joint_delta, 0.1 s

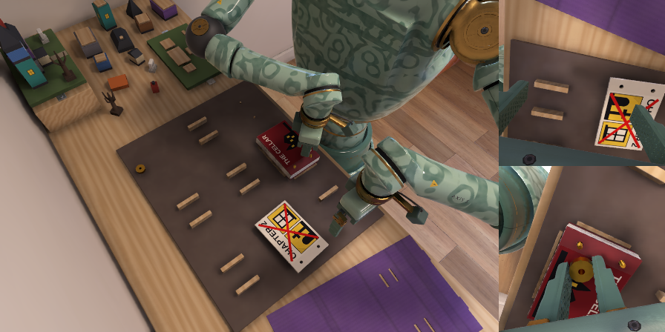R joints 76 -1 -98 109 103 -110 -155, 278 70 75, 0 0 -100, 84 54 0, 24. L joints 46 62 -45 131 116 -127 7, 363 280 136, 0 -1 -100, 99 -11 0, 110. Torso joints 314. Base. Camera 717 342 823, -34 -38 -86, -74 67 0

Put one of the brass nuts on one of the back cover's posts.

R490489495487489503498491 B500500500
